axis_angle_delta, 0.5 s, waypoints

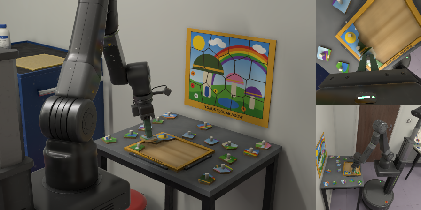R 460 83 855, 11 -9 -99, -60 -80 0, 10. Base. Camera -596 -908 1454, 70 63 -32, 67 -74 1

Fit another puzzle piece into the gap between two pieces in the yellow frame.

position: -0.1 0.0 -1.6; rotation: 0.76 0.45 -0.46 0.6; gripper: 0.0
base: 0.0 0.0 0.0
